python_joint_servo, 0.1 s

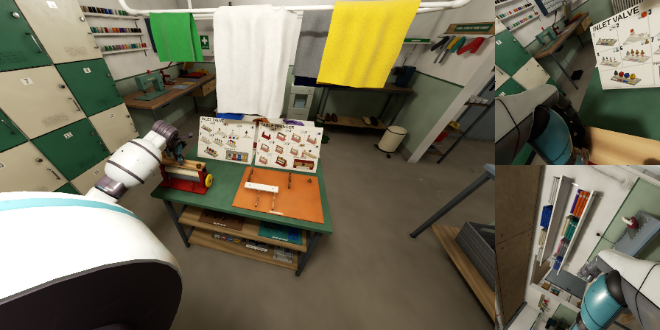R joints -28 20 50 136 53 -12 87, 396 -562 411, 91 39 15, 39 -92 3, 119, tips 21 -14 152, 30 130 154, 6 130 155. L joints 3 53 30 98 26 -85 51, 492 807 196, 1 -1 -100, -43 -90 0, 42, tips 21 -27 153, 30 -89 155, 6 -88 154. Torso joints 540. Base. Head 37 39. Camera 133 52 749, 62 47 -63, 61 -79 0
right.servo_j([-0.494, 0.347, 0.867, 2.370, 0.917, -0.206, 1.517])
right.gripper.move(0.119)
right.move_thumb(0.021, -0.014, 0.152)
right.move_index(0.030, 0.130, 0.154)
right.move_middle(0.006, 0.130, 0.155)
left.servo_j([0.047, 0.930, 0.515, 1.718, 0.452, -1.478, 0.889])
left.gripper.move(0.042)
left.move_thumb(0.021, -0.027, 0.153)
left.move_index(0.030, -0.089, 0.155)
left.move_middle(0.006, -0.088, 0.154)
torso.move(0.540)
base.move(0.000, 0.000, 0.000)
head.move(0.653, 0.679)

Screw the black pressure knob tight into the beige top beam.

right.servo_j([-0.498, 0.348, 0.868, 2.370, 0.920, -0.203, 1.517])
left.servo_j([0.197, 0.915, 0.387, 1.681, 0.267, -1.715, 1.201])
left.gripper.move(0.034)
left.move_thumb(0.021, -0.031, 0.153)
left.move_index(0.030, -0.084, 0.155)
left.move_middle(0.006, -0.084, 0.154)
head.move(0.651, 0.679)
